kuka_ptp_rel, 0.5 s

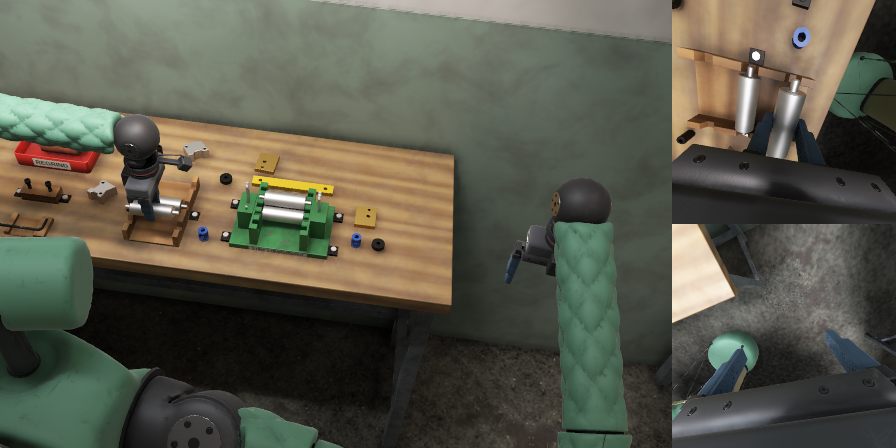R joints -59 85 86 108 96 -116 14, 510 -714 236, 0 0 -100, 0 -100 0, 110. L joints 99 43 -93 127 97 -88 1, 590 92 80, 0 -1 -100, -99 -13 0, 31. Torso joints 545. Base. Camera -305 -482 1228, 64 12 -76, 25 -97 6

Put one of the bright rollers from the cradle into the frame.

R: PTP_REL {A1 -0.13, A2 -0.11, A3 -0.16, A4 0.21, A5 -0.10, A6 0.27, A7 0.06}
L: PTP_REL {A1 1.68, A2 -11.77, A3 2.52, A4 -7.36, A5 3.18, A6 -1.36, A7 4.66}
L: GRIP(0.0)
SET_torso({t1 3.3})
